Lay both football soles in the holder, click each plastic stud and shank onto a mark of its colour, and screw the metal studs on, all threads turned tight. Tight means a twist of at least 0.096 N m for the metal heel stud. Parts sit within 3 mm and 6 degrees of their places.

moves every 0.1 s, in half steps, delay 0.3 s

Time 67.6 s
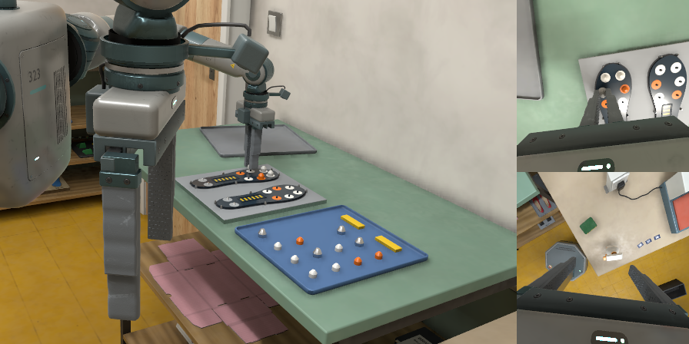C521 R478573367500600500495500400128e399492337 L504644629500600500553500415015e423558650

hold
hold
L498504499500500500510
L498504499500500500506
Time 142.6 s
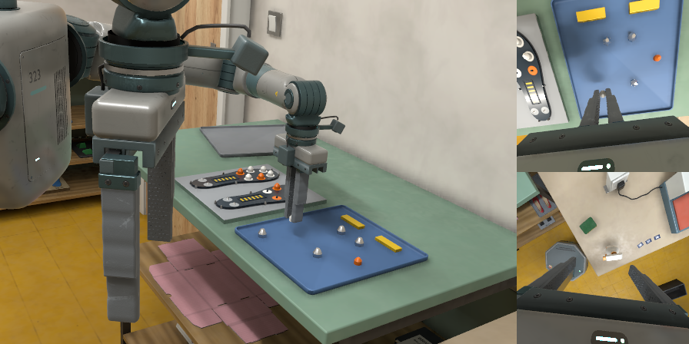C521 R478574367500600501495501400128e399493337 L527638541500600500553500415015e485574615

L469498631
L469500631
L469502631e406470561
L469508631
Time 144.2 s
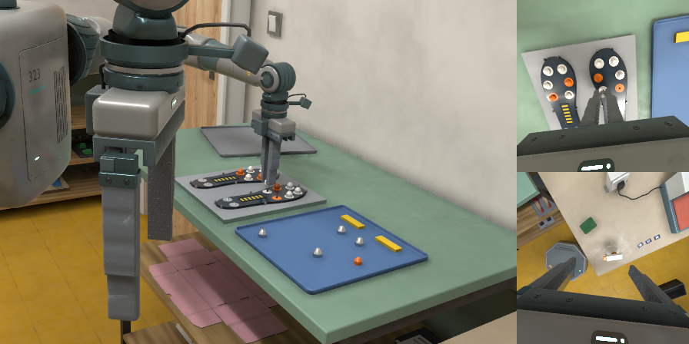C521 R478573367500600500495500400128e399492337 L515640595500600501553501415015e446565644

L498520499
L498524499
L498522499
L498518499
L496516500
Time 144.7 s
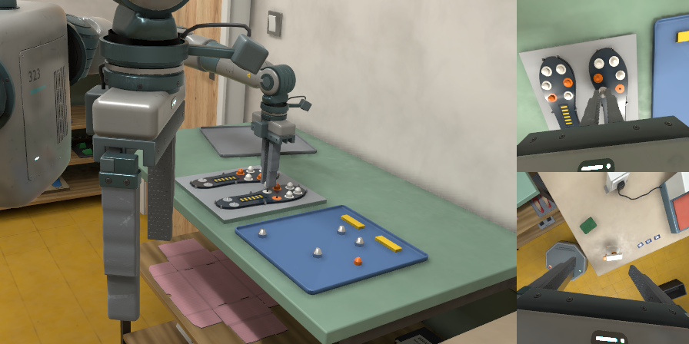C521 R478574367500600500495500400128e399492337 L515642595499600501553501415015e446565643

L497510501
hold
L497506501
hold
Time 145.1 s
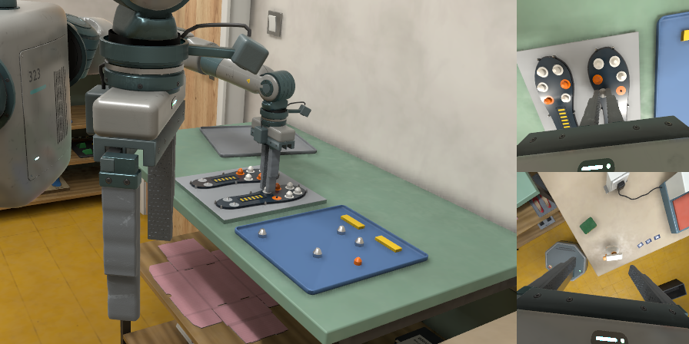C521 R478574367500600500495500400128e399492337 L515645595500600501553501415015e446567643

hold
L497506501500500500510
L497506501500500500506
hold
L498498499
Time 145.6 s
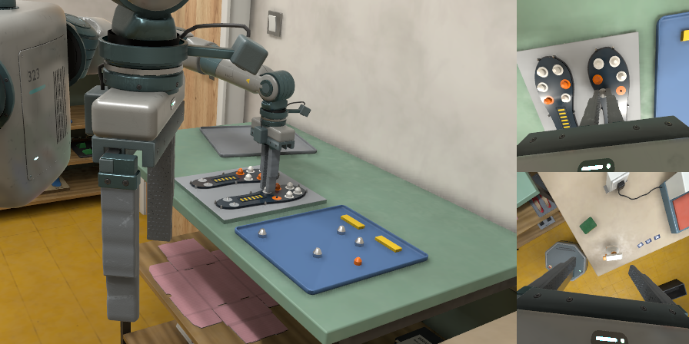C521 R477574367500600500495500400128e399492337 L515645595500600501553501415015e446567643

L498486499
L498470499
L498462499
L498470499
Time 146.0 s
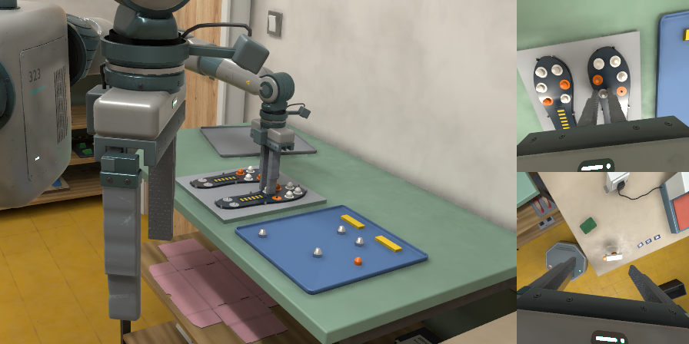C521 R478573367500600500495500400128e399492337 L515646595500600500553501415021e446567643

L497484501500500500479
hold
L497500501
L498504499
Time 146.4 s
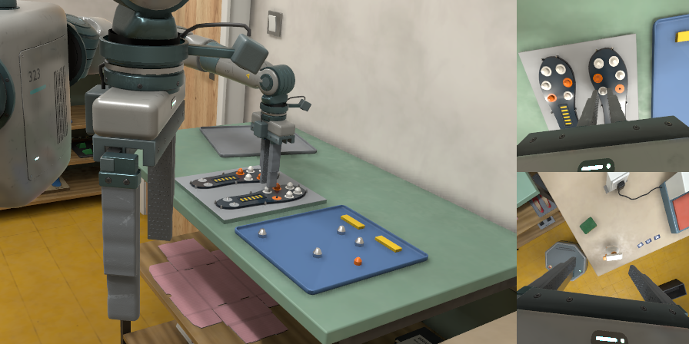C521 R478573367500600500495500400128e399492337 L515642595500600501553501415021e446566643

L498512499
L498520499
L497528501
L497534501
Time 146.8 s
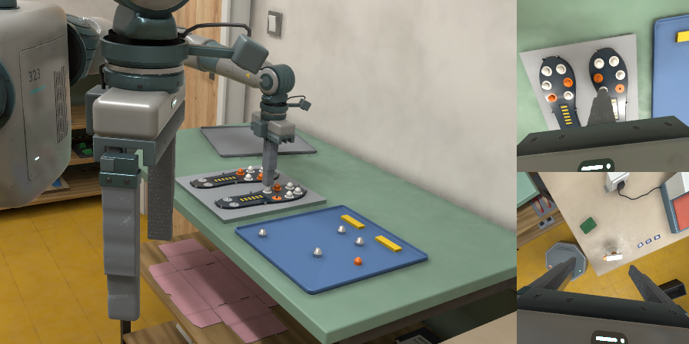C521 R478574367500600500495500400128e399492337 L515642595500600501553500415000e446566644

L497538501
L497538501
L497530501
L497514501
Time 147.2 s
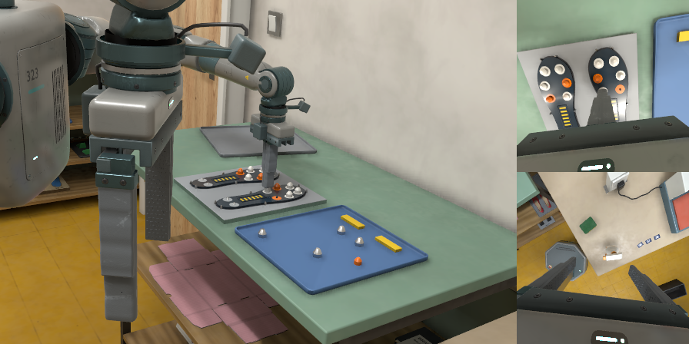C521 R477574367500600501495501400128e399492337 L515643595501600501553500415000e446566643

L497506501
L497504501
hold
hold
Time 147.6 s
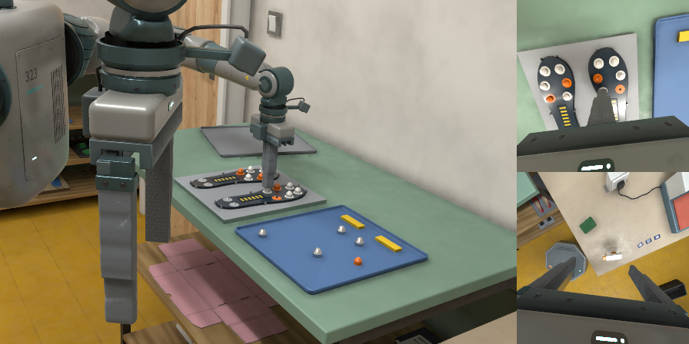C521 R477574367500600501495501400128e400492337 L515643595500600501553501415000e446566643

hold
hold
L497494501
L501482494
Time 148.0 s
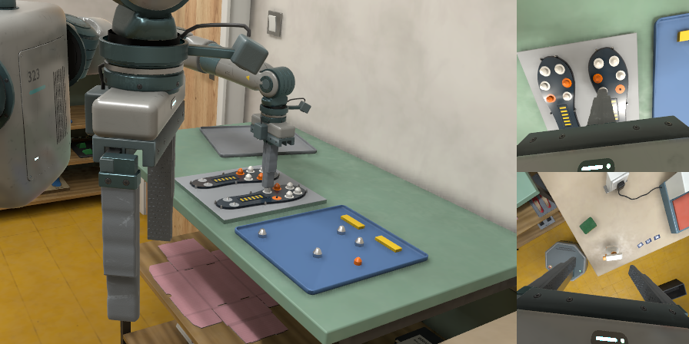C521 R477574367500600500495500400128e399492337 L515643595500600501553501415000e446566643

L518470466
L536464431
L553474403e593512453
L560486391500502500527
L561494390
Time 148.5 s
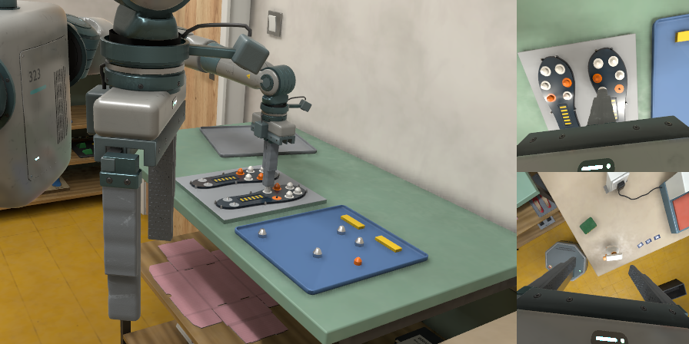C521 R478573367500600500495500400128e399492337 L515641594500600500553501415000e447566643

L561496390
L558498390
L558498390
L558498390
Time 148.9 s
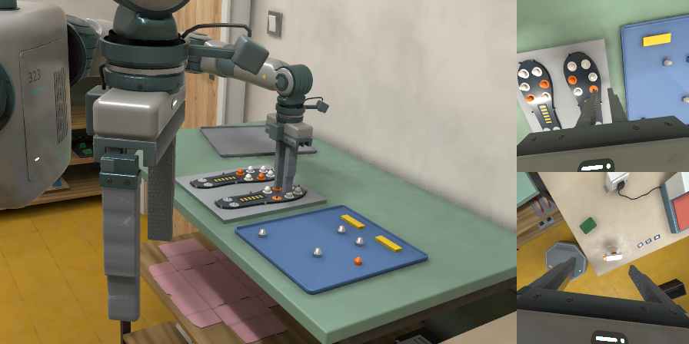C521 R478574367500600500495500400128e399492337 L525638577500600500553501415027e462569635

L560498391
L560498391
L560498391
L560498391
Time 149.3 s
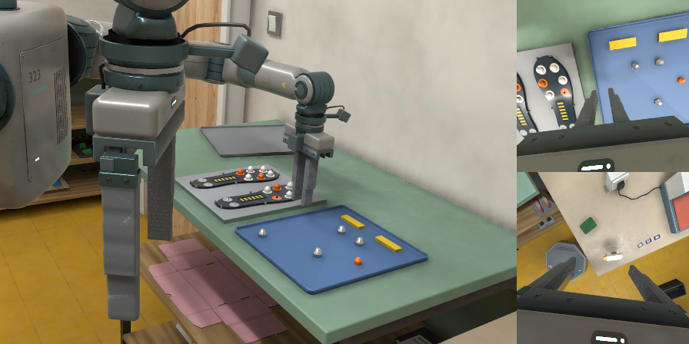C521 R478573367500600500495500400128e399492337 L535638559499600501553501415027e478572622

L560498391
L558500390
L558506390
L558518390
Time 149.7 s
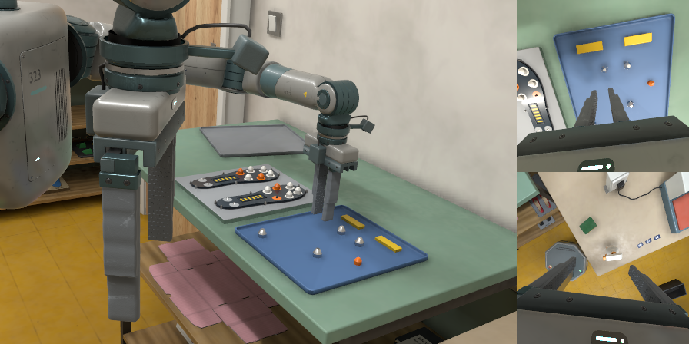C521 R478574367500600500495500400128e399492337 L545638541499600501553501415027e491574607

L557530396
L541528427
hold
hold
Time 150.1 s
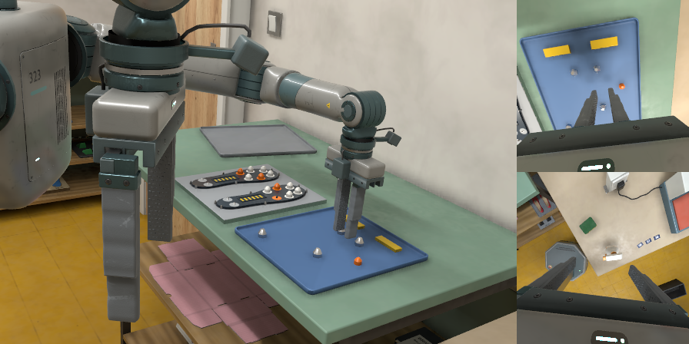C521 R478574367500600500495500400128e399492337 L555639523499600501553501415027e502574589

hold
hold
hold
hold
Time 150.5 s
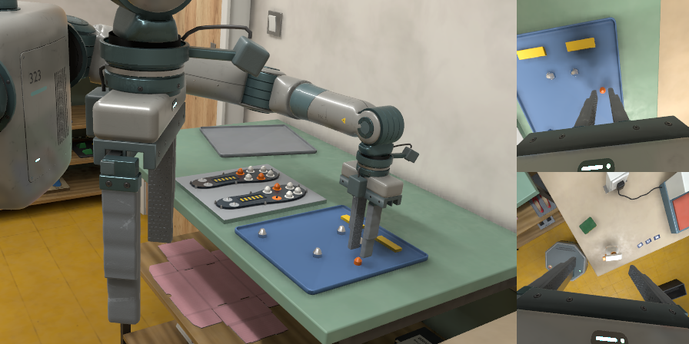C521 R478574367500600500495500400128e398492337 L561643514499600501553501415027e505576578

hold
hold
hold
L500514504
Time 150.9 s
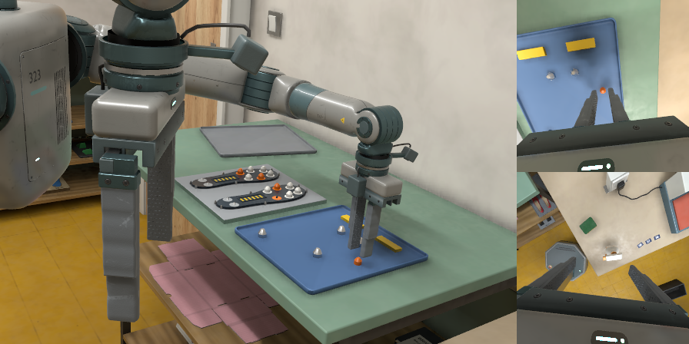C521 R478574367500600500495500400128e398492337 L561643514500600500553501415027e505576579

L501528503
L501536503
L499530502
L499518502
hold
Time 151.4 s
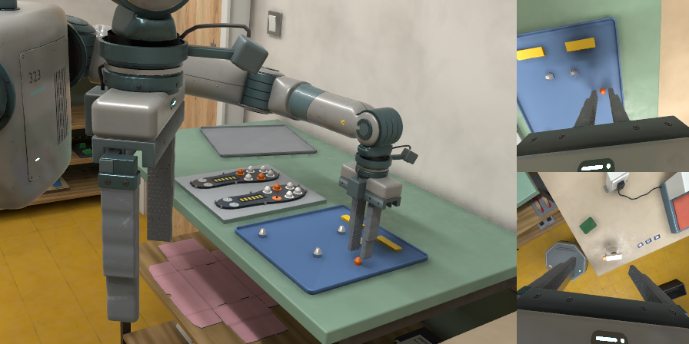C521 R477574367500600500495500400128e398492337 L561645514500600500553500415027e505577579

hold
hold
L497498501500500500473
hold
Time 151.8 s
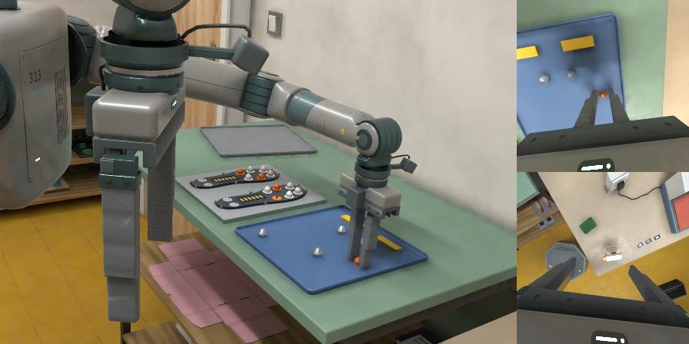C521 R478574367500600500495500400128e398492337 L561649514500600500553501415027e505579578

hold
hold
hold
L498494503
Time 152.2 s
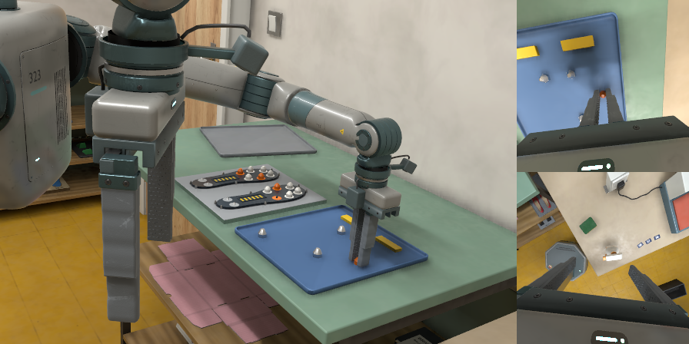C521 R478574367500600500495500400128e398492337 L561649514500600501553501415015e505579578

L498484503
L498468503
L488452521
L471440553
L452446585
L441464604
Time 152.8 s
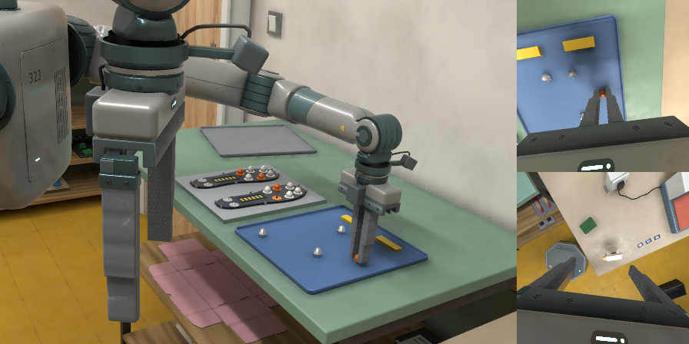C521 R478574367500600500495500400128e398492337 L561646514500600501552501415015e505578578

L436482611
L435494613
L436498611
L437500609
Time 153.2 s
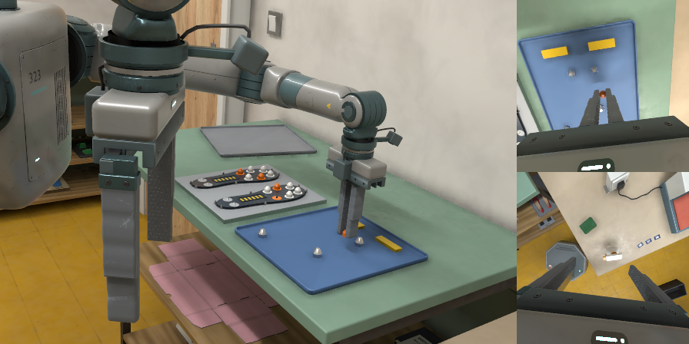C521 R477574367500600500495500400128e398492337 L554638527501600500553500415015e501574591

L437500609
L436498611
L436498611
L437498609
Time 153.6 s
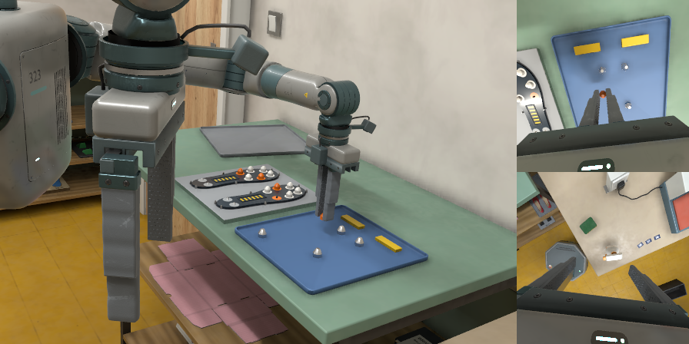C521 R478574367500600500495500400128e398493337 L544638545500600500552500415016e490573608

L436500608
L437500609
L437504609e406476572
L437512609
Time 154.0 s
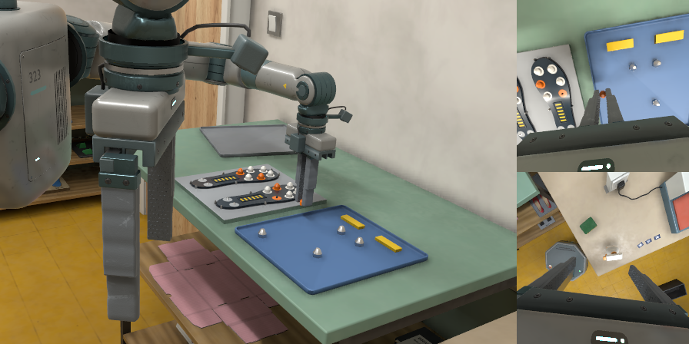C521 R478574367500600500495500400128e399493337 L534638563500600500552500415015e477572623

L447514589
L465512556
L483504525
hold
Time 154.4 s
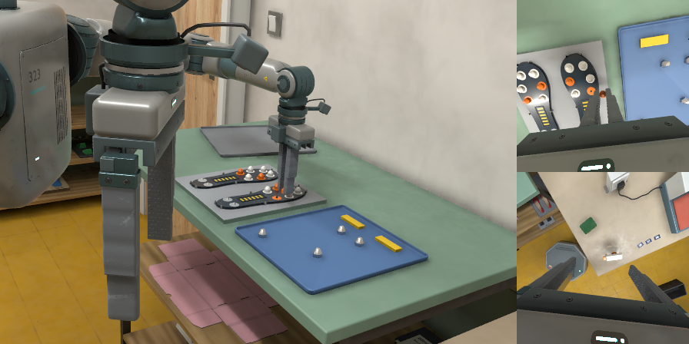C521 R478573367500600500495500400128e399492337 L524639581500600500552500415015e461569635

hold
hold
L500508500
L500518500
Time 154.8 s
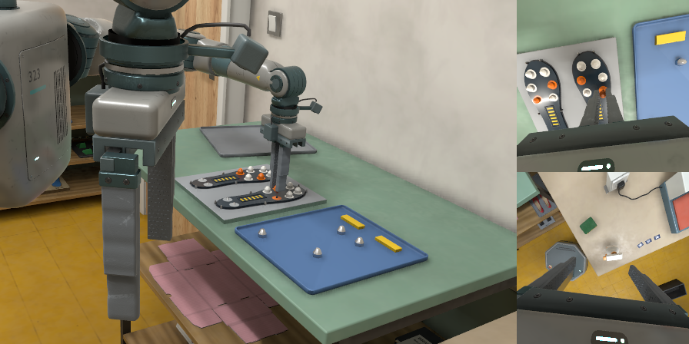C521 R478574367500600500495500400128e399492337 L521641586500600500552500415015e455567639

L500524500
L500522500
L498520499
L497516501
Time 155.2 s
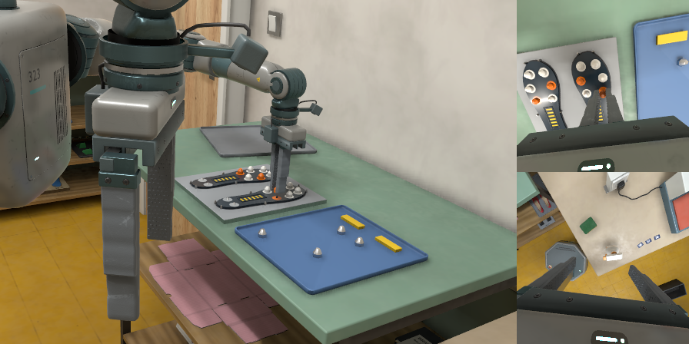C521 R477573367500600500495500400128e399492337 L521642586500600500553501415015e455568639

L497510501
hold
hold
hold
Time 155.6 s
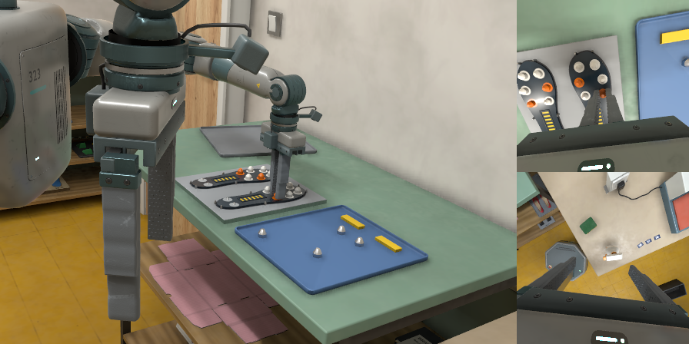C521 R478574367500600500495500400128e399492337 L521645586500600500553501415015e455569639

L497506501500500500510
L497506501500500500506
hold
hold
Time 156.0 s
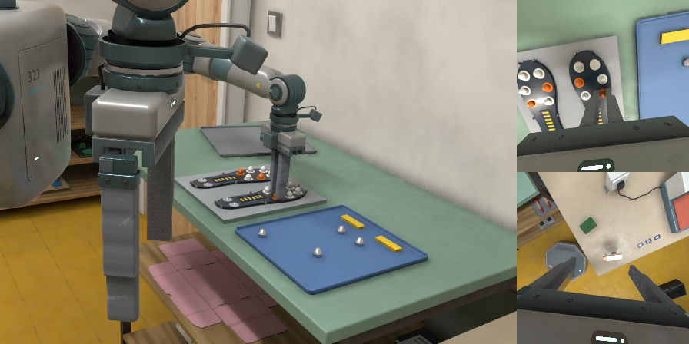C521 R477574367500600500495500400128e399492337 L521645586500600500553500415016e455569639

L498494499
L498478499
L498464499
L498464499
L497476501500500500479
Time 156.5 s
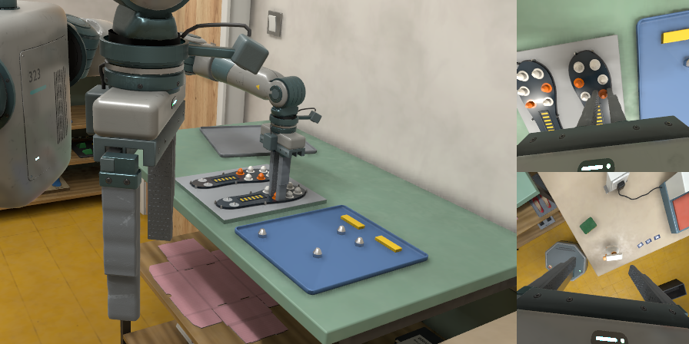C521 R478574367500600500495500400128e399492337 L521646586500600500553501415021e455570639

L497490501
hold
L498504499
L498508499
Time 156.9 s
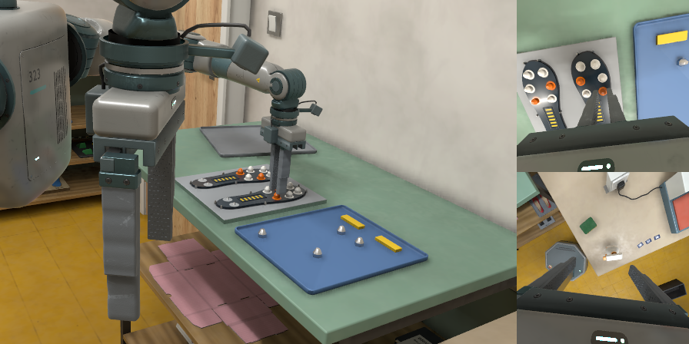C521 R478574367500600500495500400128e399492337 L521642585500600500553500415006e455568639

L498516499
L497524501
L497530501
L497538501
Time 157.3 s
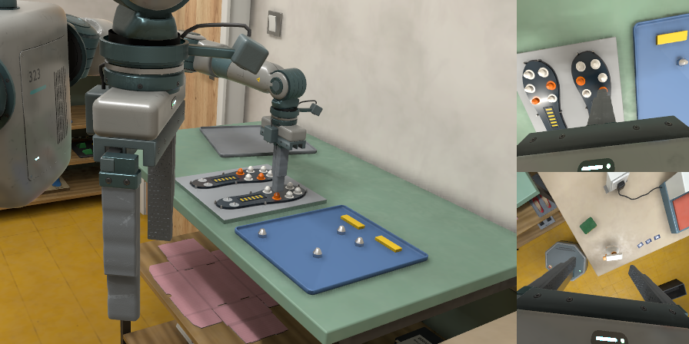C521 R478574367500600500495500400128e399492337 L521642585500600500552501415000e455568639

L497538501
L497536501
L497522501
L496508502
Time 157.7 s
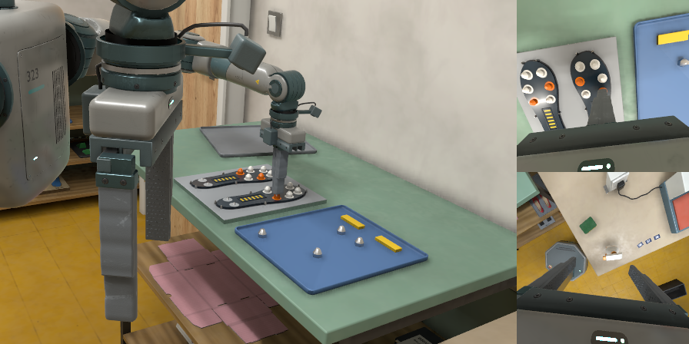C521 R477573367500600500495500400128e399492337 L521643585501600501553500415000e455569639

L496506502
hold
L497506501
hold
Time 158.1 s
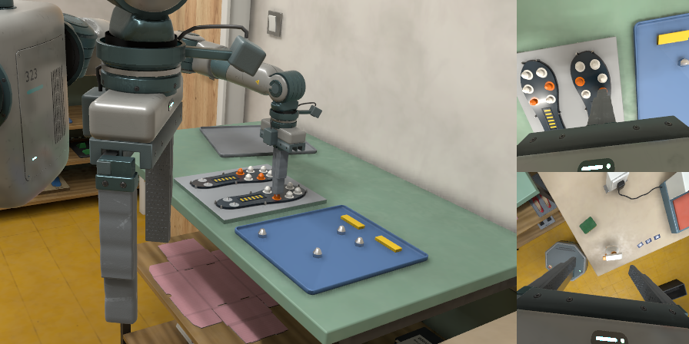C521 R477574367500600501495501400128e399492337 L521643585500600501553501415000e455569639

hold
hold
L497494501
L504482498500494500500
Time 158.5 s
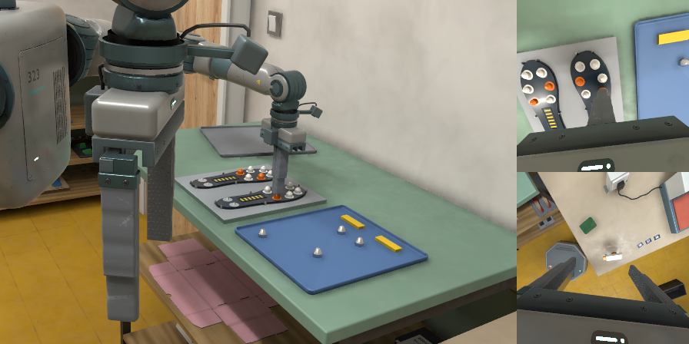C521 R477574367500600500495500400128e399492337 L521643585500600500553500415000e455569639

L532470482500464500500
L565464464500430500500
L591474449500404500500e590508442
L604486443500394500531
L606494442500392500500
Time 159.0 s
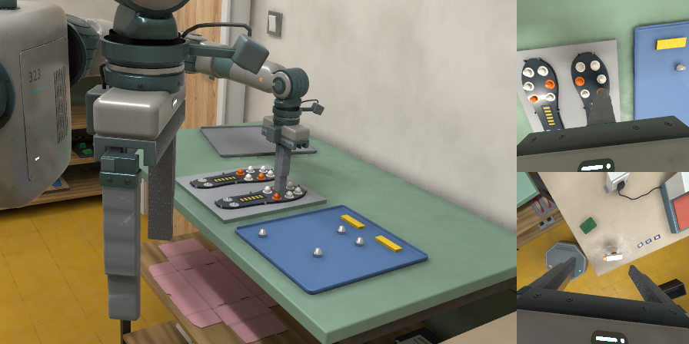C521 R478573367500600500495500400128e399492337 L523640584500600500561500420000e456569638

L606498442501390498500
L606500442501390498500
L605504441501390498500
L606518442501390498500
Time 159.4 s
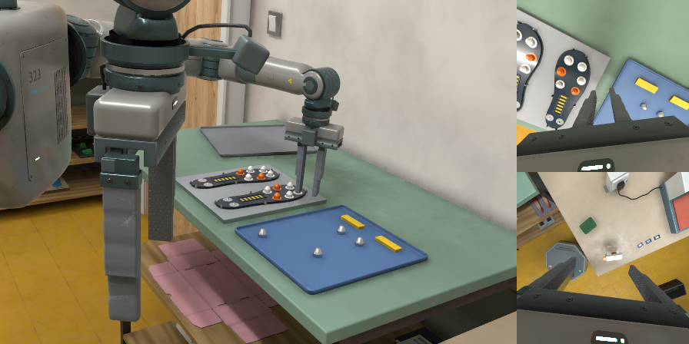C521 R478574367500600500495500400128e399492337 L540638575499600500595501468031e471570628

L600530445501394498500
L572528461502424497500
L538518479500458496500
hold
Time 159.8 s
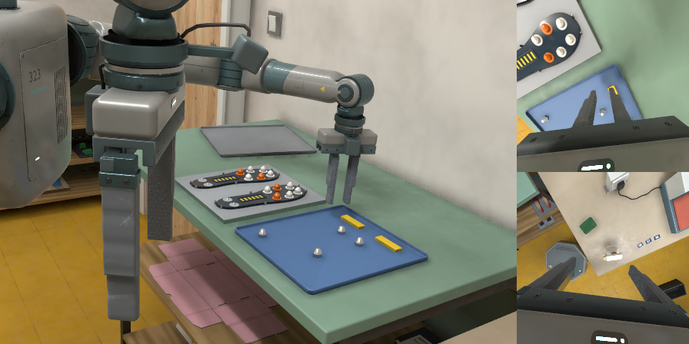C521 R478574367500600500495500400128e399492337 L558640566498600500596502529031e485573614

L500500500499496497500
hold
hold
L499514502
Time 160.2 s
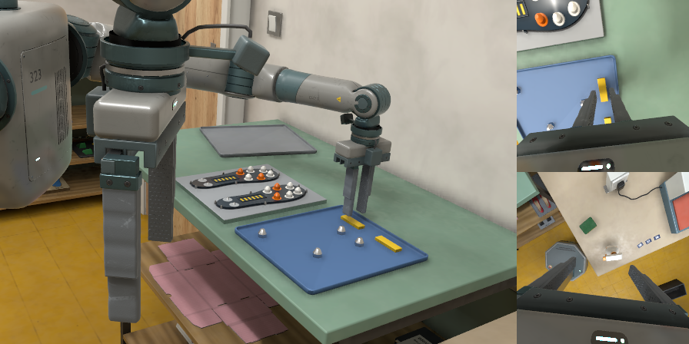C521 R478574367500600500495500400128e399492337 L565643562500600500585500553031e492576605

L499528502
L496534502
L497528501
L499518502
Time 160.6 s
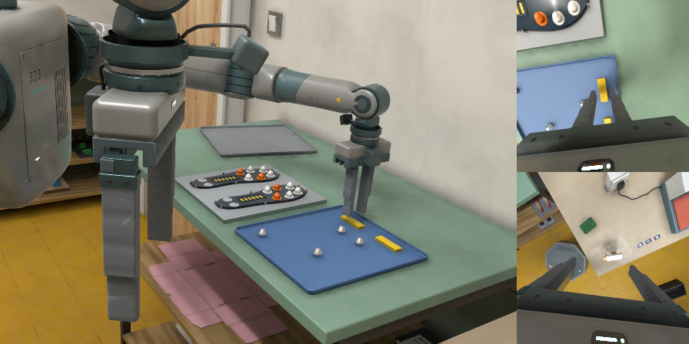C521 R478574367500600500495500400128e399492337 L565644562500600500585500553031e492576605

L499508502500500500469
hold
hold
hold
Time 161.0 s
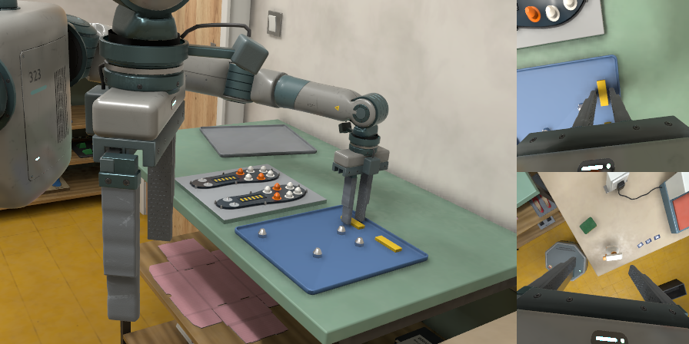C521 R478574367500600500495500400128e399492337 L565649562500600500585500553028e491578605

hold
L497496501
L497492501
L497476501
L492460505500496500500
L464444521500480500500
L432440544500462500500
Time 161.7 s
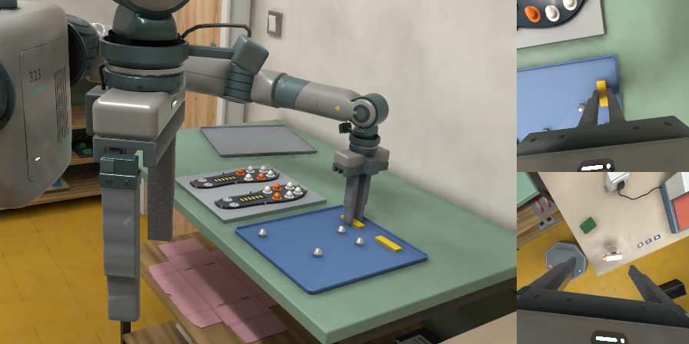C521 R478574367500600500495500400128e399492337 L565648562500600500585500553019e491578605

L406454561500448500500
L395474568499442502500
L392490568499440502500
L392498568499438502500
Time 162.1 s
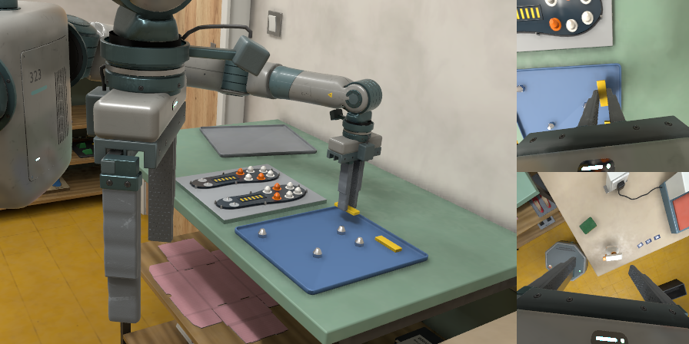C521 R478574367500600500495500400128e399492337 L559640566500600500577500563019e488575610

L392500568499438502500
L390498567499438502500e404482576
L390498567499438502500e403476570
L390498567499440502500
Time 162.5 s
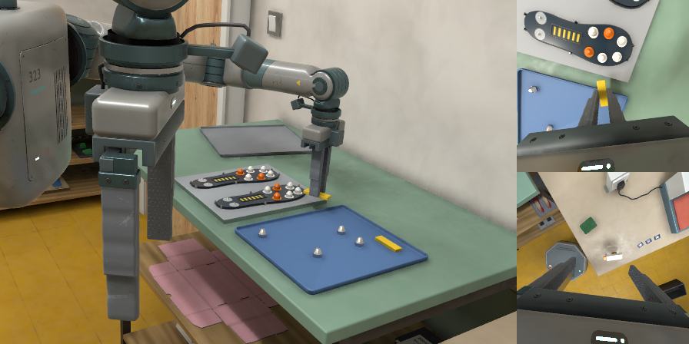C521 R478574367500600500495500400128e399492337 L542638577501600500552500586019e474574625

L393498567499440502500
L393498567499440502500
L393500567502438501500
L393498567502438501500
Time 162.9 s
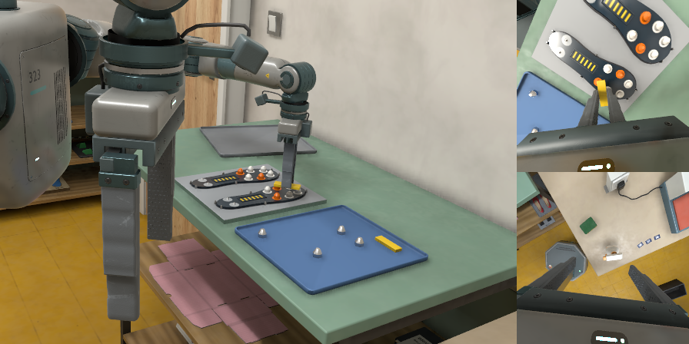C521 R477573367500600500495500400128e399492337 L524638588500600500519500598019e458571637

L393500567500440500500
L393500567499440502500
L393506567499440502500
L398512563499442502500
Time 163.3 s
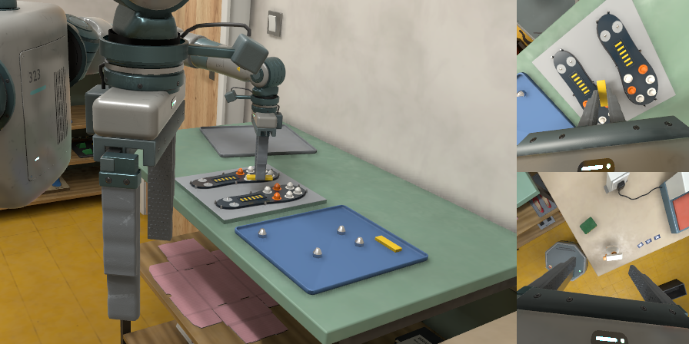C521 R478573367500600500495500400128e399492337 L507638599501600500484500599019e439565646

L427510545500458500500
L460506525
hold
hold
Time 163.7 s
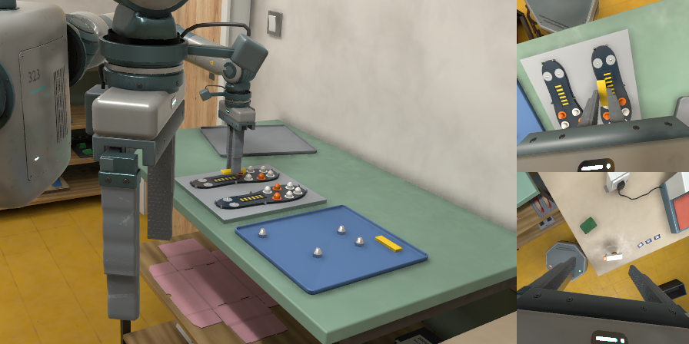C521 R477573367500600500495500400128e399492337 L490640610500600500452500588019e420556651

hold
hold
L497508501
L497518501
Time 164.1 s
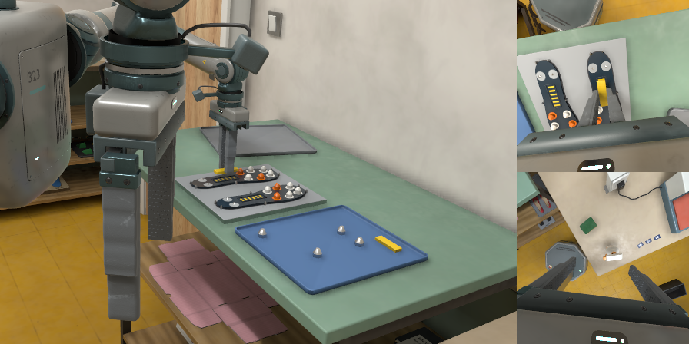C521 R478574367500600500495500400128e399492337 L487640611500600500447500585019e414553652

L497524501
L498522499
L498520499
L498518499
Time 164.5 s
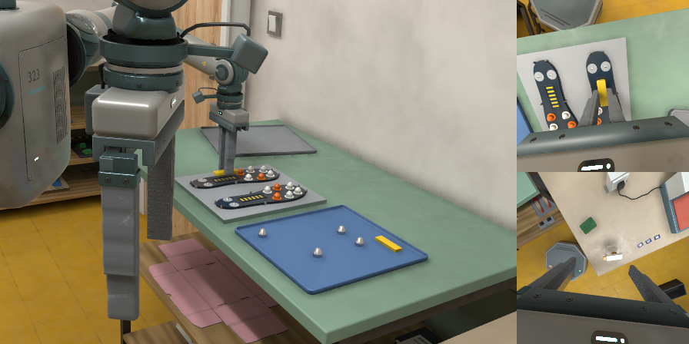C521 R477573367500600500495500400128e399492337 L487642612500600500447500585019e415553652

hold
hold
hold
hold
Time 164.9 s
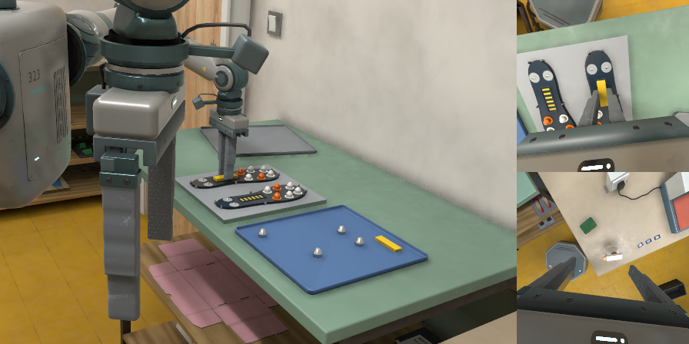C521 R478573367500600500495500400128e399492337 L487645612500600500447500585019e415554651

L498506499500500500510
L498506499500500500507
hold
hold
